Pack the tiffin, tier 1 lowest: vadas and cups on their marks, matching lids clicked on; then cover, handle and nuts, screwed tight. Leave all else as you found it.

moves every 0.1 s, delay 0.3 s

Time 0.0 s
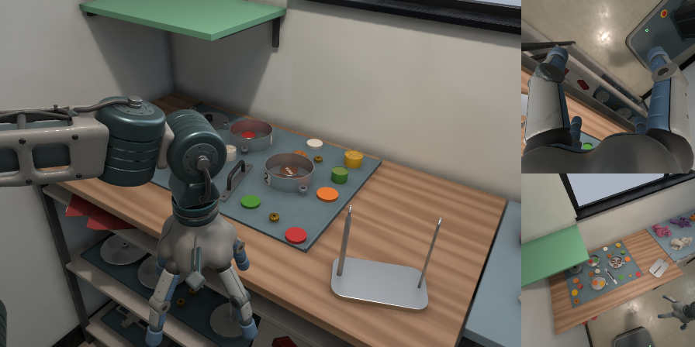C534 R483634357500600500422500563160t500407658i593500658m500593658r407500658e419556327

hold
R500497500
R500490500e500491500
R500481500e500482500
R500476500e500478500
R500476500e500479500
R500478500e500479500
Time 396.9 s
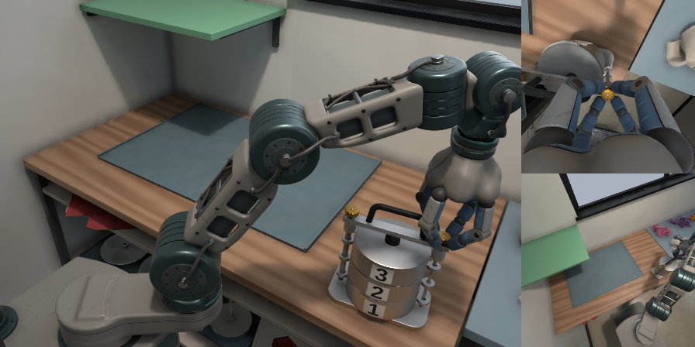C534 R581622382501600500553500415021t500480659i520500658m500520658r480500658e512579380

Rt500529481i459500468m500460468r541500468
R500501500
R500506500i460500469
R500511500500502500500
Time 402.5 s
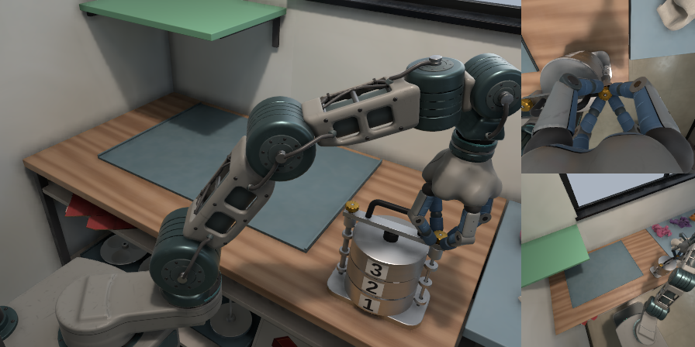C534 R580622381501600500508500400019t500476656i516500656m500514656r480500657e511578381

R499500501500465500500t500504500i499500499m500497498r500500499
R500500500500482500500
Rm500496498
Ri497500498m500496498
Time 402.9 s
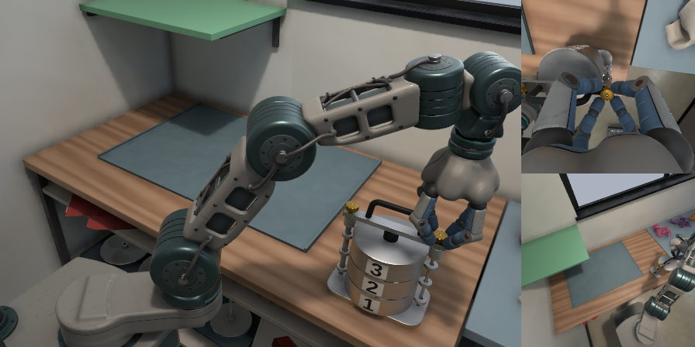C534 R580622382500600500531500405025t500474656i519500657m500518657r478500657e510578381

Rt500497501i501500500m500501500r499500501
Ri502500501m500503501r503500501
Ri502500501
Ri502500501m500502501r504500500
R500500500t500505498i492500497m500493497r508500496
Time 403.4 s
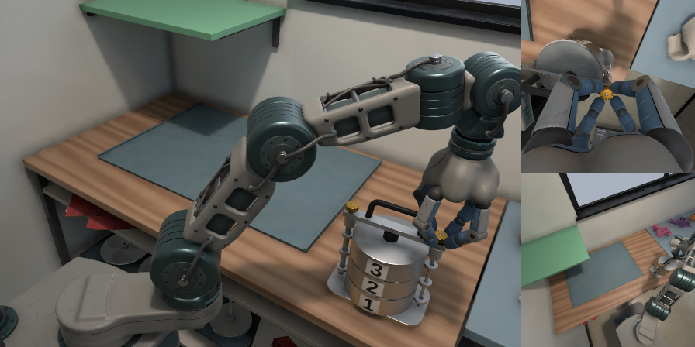C534 R580622382500600500546500411024t500476657i520500656m500518656r477500657e511578380

Rt500516492i476500486m500476486r525500485
Rt500525486i463500474m500464474r537500473
Rt500524486i461500471m500464472r539500470
Rt500520489i467500477m500470479r534500476
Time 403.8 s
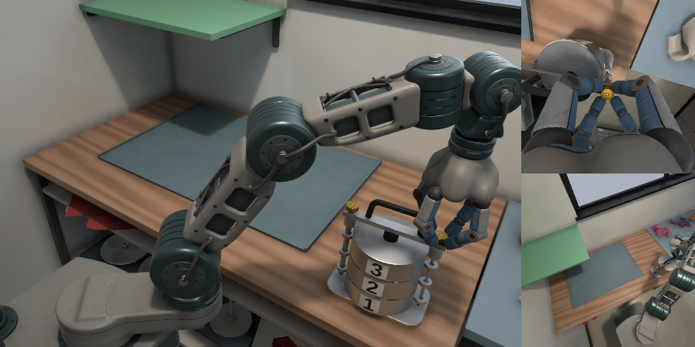C534 R580622382500600500546500411021t500477656i519500657m500517656r481500657e511578380

R499503501m500470479
R498510501500501500500t500521488i466500476m500469478r535500475
R498512501500505501500t500522487i464500474m500467476r537500473
R499511501500510501500t500523486i462500471m500465473r538500471
R499511501500515502500
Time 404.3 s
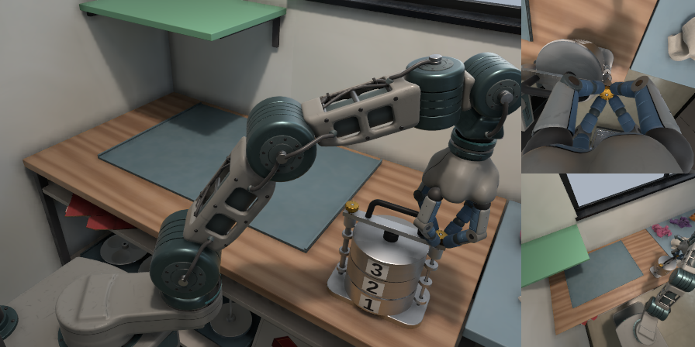C534 R580622382500600500545500411017t500479655i518500656m500515655r482500656e510578380

R499511501500518502500
R499511501500520502500
R499510501500521501500
R500510502500516502500
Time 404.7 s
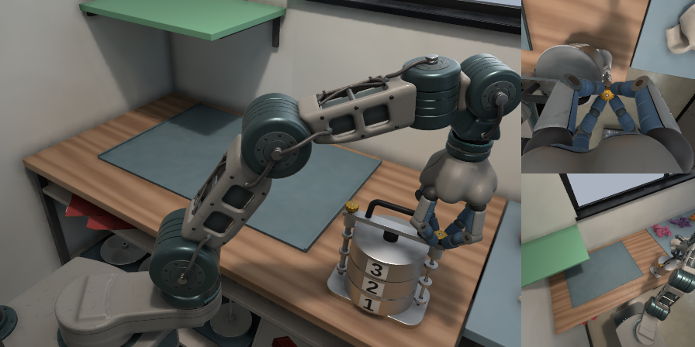C534 R580623382502600500533500406016t500480654i518500656m500515655r483500655e509577381

hold
R502510503499504501500
R502510502
R502510502500502501500
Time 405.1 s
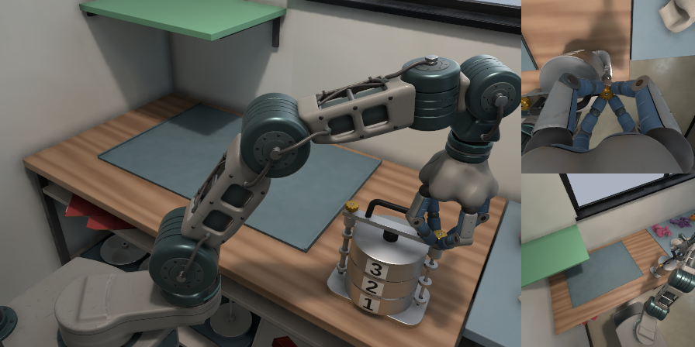C534 R579623381501600500509500400017t500478654i519500656m500513654r484500655e509577382

hold
hold
R502509502t500524488i463500473m500468476r535500475
R502503502499499501500t500512495i480500489m500484490r518500490
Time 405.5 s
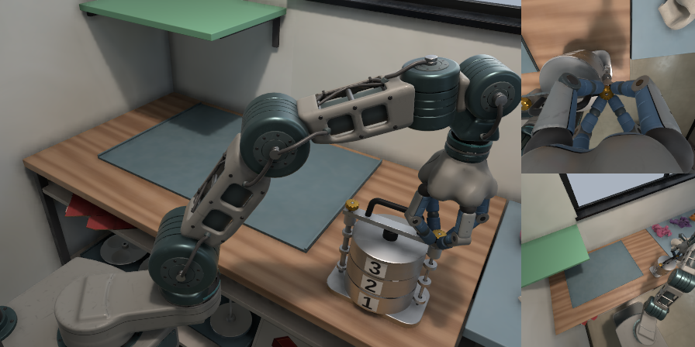C534 R579623381501600500508500400017t500478654i519500656m500513654r484500655e509577382

R502497503499497501500t500499500i501500500m500501500r499500500
R501497502500498500500
R501498501500497500500
R500498501500483500500m500498499
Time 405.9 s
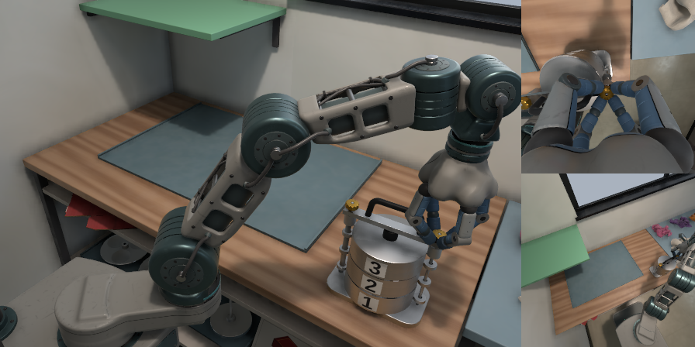C534 R579623381501600500508500400017t500477654i519500656m500513654r484500655e510578382

R500499501500469500500r502500499
R499499500500476500500m500497499
R500500500500491500500t500501500i497500499r503500499
Rt500502499m500496498
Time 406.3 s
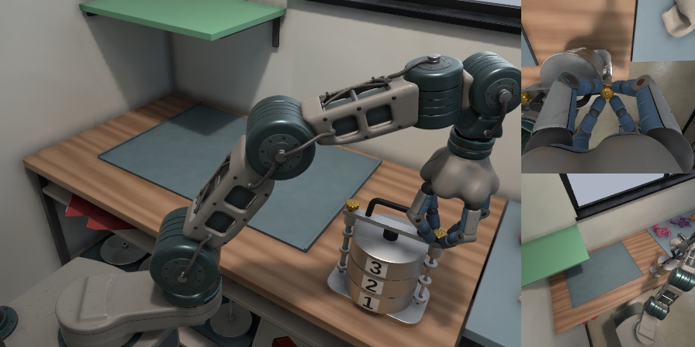C534 R579622382500600500522500402022t500476655i521500657m500516655r481500656e510578382

R500500500500500500500
Rt500498499i500500498m500500498r498500499
R500499502i501500498m500501498
R500498504t500498500r497500499
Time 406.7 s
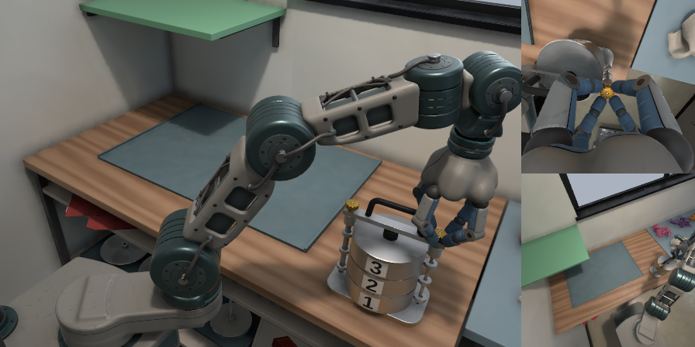C534 R579622382500600500542500409021t500476655i521500657m500516655r482500655e510578381

Ri501500500m500501499r498500500
Rt500503501
Rt500503500i501500501
R500501500t500503500
Rm500499500
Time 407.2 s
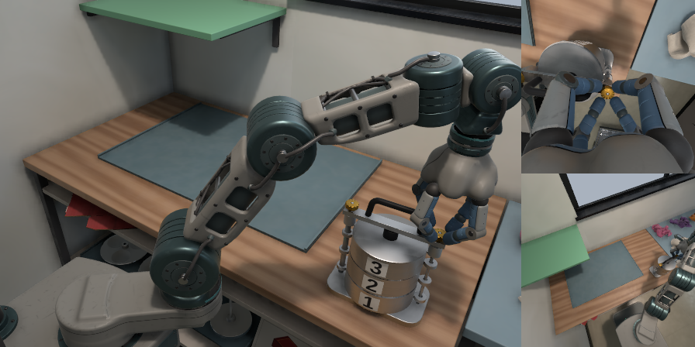C534 R580621383500600500542500409025t500473654i522500655m500518653r479500655e511578381

R500501500
Rm500500501
R499501500
hold
hold
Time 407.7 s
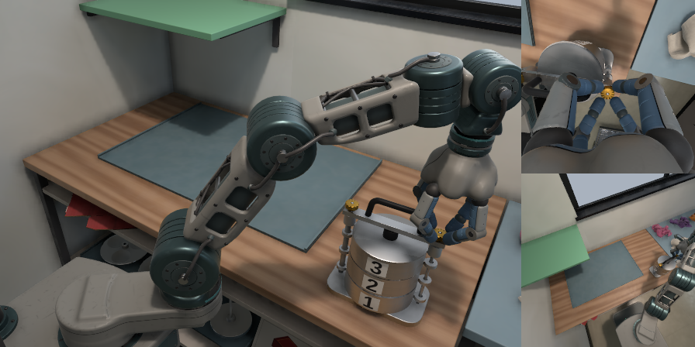C534 R580621383500600500542500409022t500477654i523500656m500518653r479500655e511578381

Rt500498503i498500501m500507503r499500503
hold
Rt500500502i498500501r500500502
Rt500504501i496500501r504500501
Ri501500500r505500500
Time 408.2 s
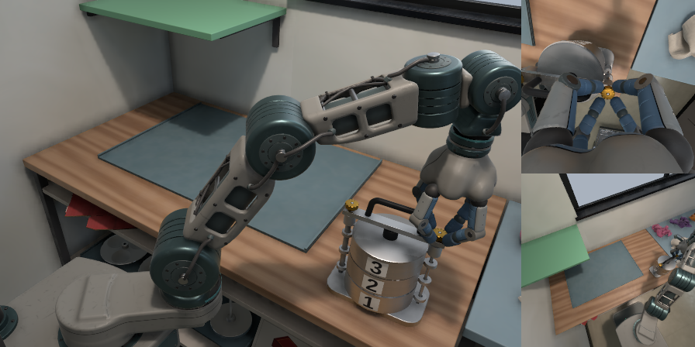C534 R579622383500600500542500409024t500476655i523500656m500519655r479500655e510578381

R500500500t500505500i501500500r505500500
Rt500501499i498500499r501500499
Rt500511494i482500492m500485493r516500491
Rt500518490i472500485m500475487r526500484
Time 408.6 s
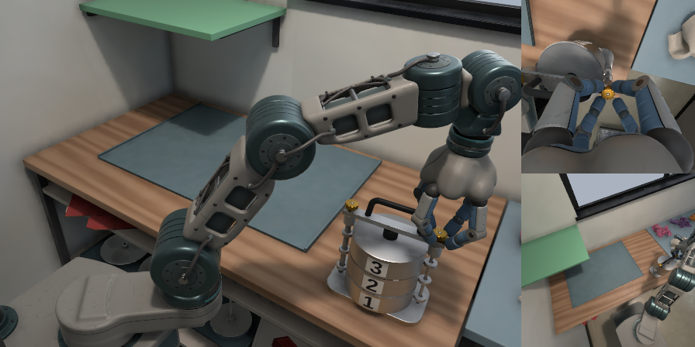C534 R579622383500600500542500409028t500478658i522500658m500525657r481500658e510578381

Rt500519489i470500482m500474485r529500481
Rt500521488i467500479m500476485r533500478
R501500500t500523486i464500475m500473482r536500474
R501501501t500525484i461500471m500469478r539500470
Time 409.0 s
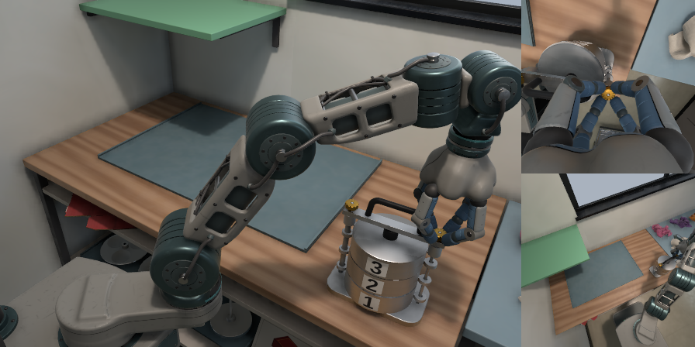C534 R579622383500600500542500409019t500481656i520500657m500518654r483500657e510578381

Rt500526484i459500470m500468477r540500469
R501502500
R501506500500500500500e498498496
R500509500500501500500
R501510500500506501500
R501509500500512501500t500526484i459500469m500467476
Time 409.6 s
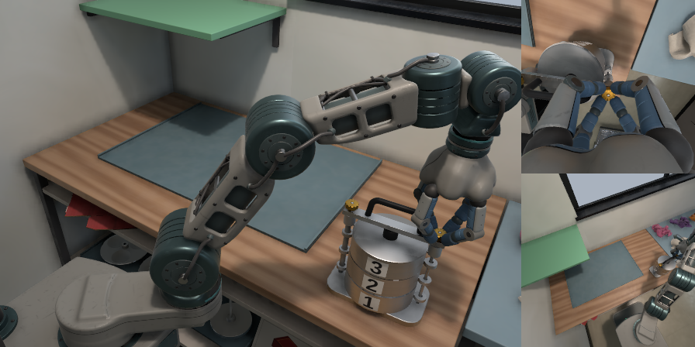C534 R579622383500600500542500409017t500481656i519500657m500517654r483500657e510578382

R501509500500516501500
R501509500500518501500
R501509501500519501500
R501509501500520501500
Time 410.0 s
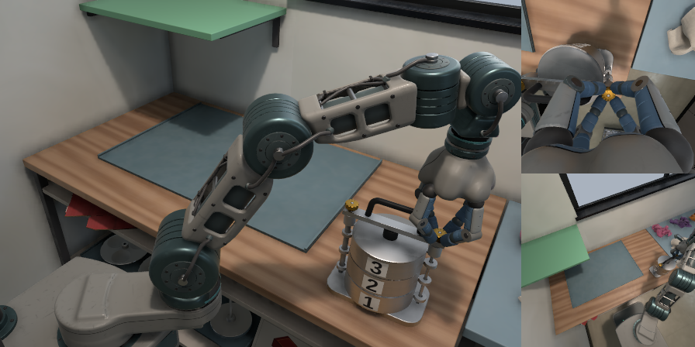C534 R579622383501600500533500406017t500482655i519500657m500517654r484500656e510577381

R502509501500514501500
hold
hold
R502504501500500500500t500521489i468500479m500475484r532500479
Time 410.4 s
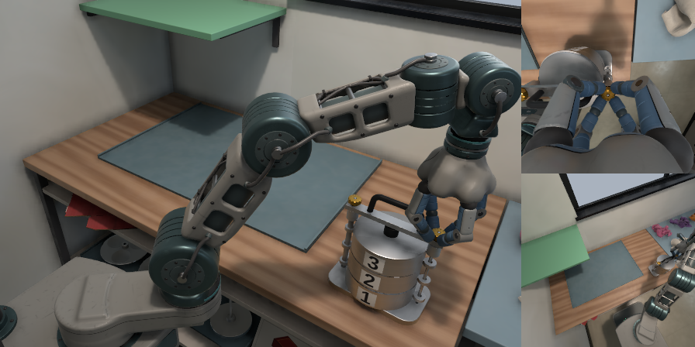C534 R579622383501600500513500401016t500481656i519500657m500516653r483500656e509577382

R502499501500496500500t500507496i488500494m500491495r512500494
R502498500t500499500i501500500m500501500r499500500
R501499500500500500500t500497500i503500500m500503500r497500500
R501499500t500495500i505500500m500504500r496500500
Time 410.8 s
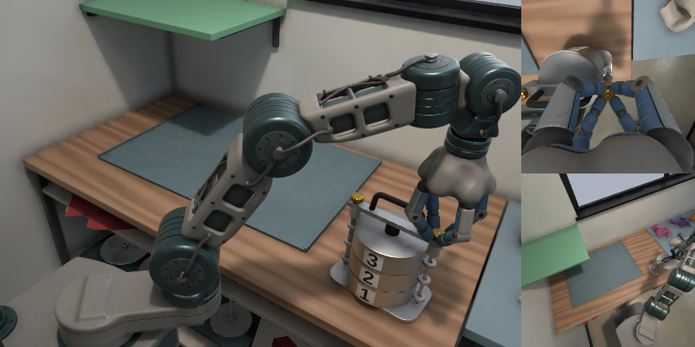C534 R579622383501600500507500400016t500481656i519500657m500516653r483500656e510577382

Rt500489501i513500500m500513502r487500500
Rt500490501i511500500r485500499
Rt500494501m500508502r490500500
Rm500504501r497500500
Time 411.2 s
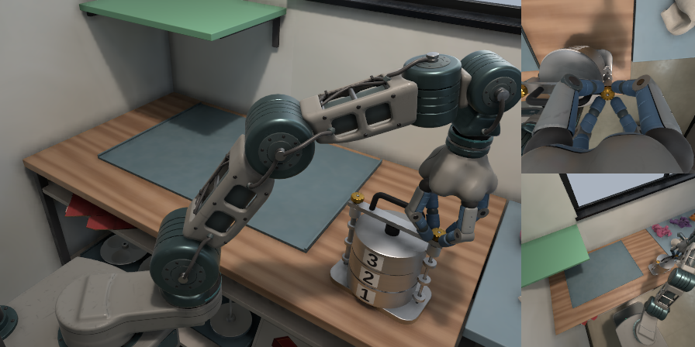C534 R579622383500600500511500401024t500477656i522500657m500520654r479500657e510578382

Rm500502501
R500498500
R500490500m500501501
R499481500
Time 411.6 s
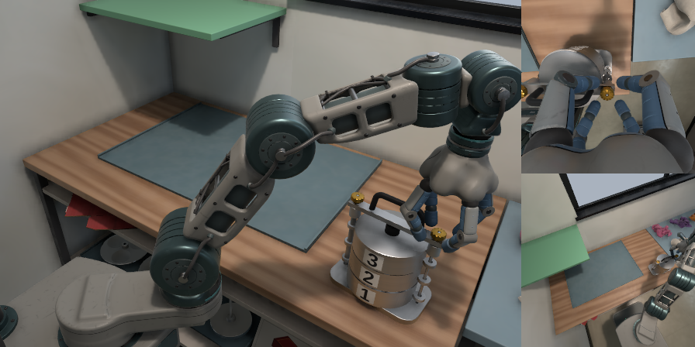C534 R579622383500600500511500401045t500468657i533500657m500531656r467500657e510578382

R496472500500500499500
R490467499501500496500
R481464498502500493500
R472463497503500490500
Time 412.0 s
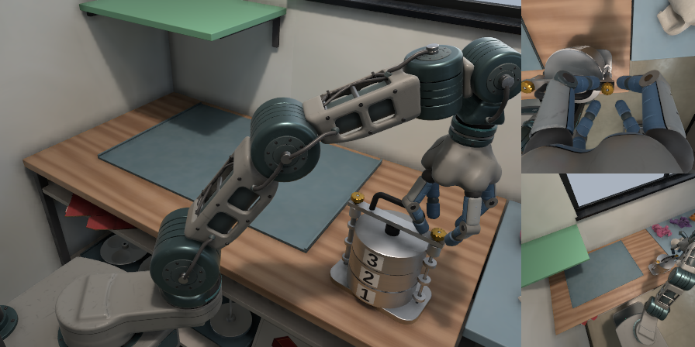C534 R579616383501600500511500401046t500468657i533500657m500532657r467500657e512579382

R468464497502500487500
R468468497501500486500
R475474498500500489500
R484480499499500493500
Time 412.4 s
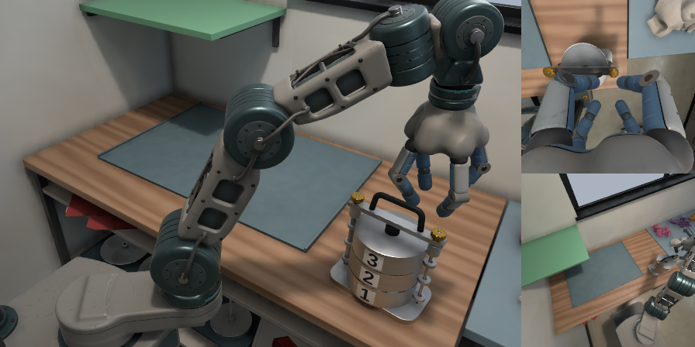C534 R572603383510599502511501401046t500468657i533500657m500533658r467500657e503574381

R493490500499500497500
hold
R500500499
hold
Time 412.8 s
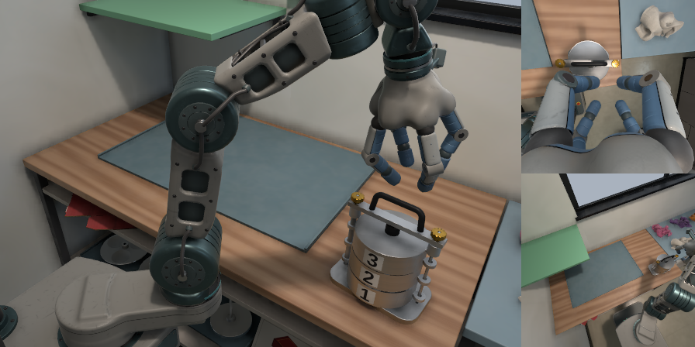C534 R562590382528596502511499401046t500468657i533500657m500533658r467500657e484568382

R500500500
hold
hold
hold
